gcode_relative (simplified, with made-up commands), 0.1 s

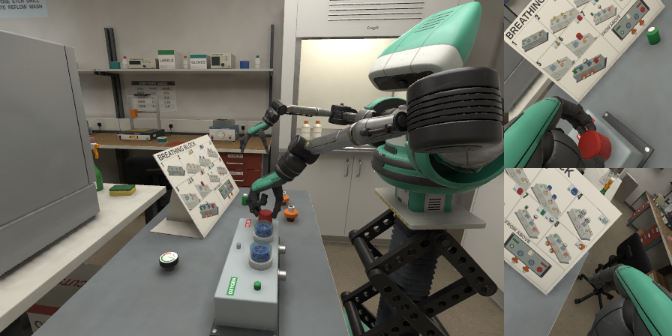R 544 -337 193, 0 0 -100, 100 0 0, 96, tips 15 -12 123, 21 106 124, 4 106 125, -13 107 122, -28 104 102. L 464 133 112, 0 4 -100, -94 33 2, 33, tips 16 -22 124, 24 -69 125, 6 -71 125, -10 -40 61, -21 -40 55. Base. Camera 432 799 438, 10 -95 -28, -99 -11 1

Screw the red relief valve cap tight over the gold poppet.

T2 G91 G1 X-0.6 Y0.0 Z0.4 A0.1 B0.1 C-7.7 S18.1
T2 M100 (ring) 0.1 -0.4 -1.5
T2 M100 (little) -0.4 0.2 -1.0
